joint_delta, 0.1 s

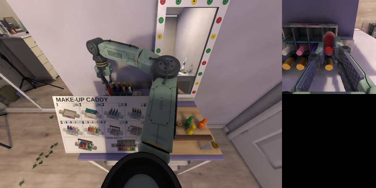R joints 21 110 -88 85 110 -94 65, 736 220 155, 1 0 -100, 0 100 0, 16. Torso joints 601. Base. Camera 238 1 555, 72 0 -70, 1 -100 0

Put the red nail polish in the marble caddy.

R497497495501496500502495 B500500500
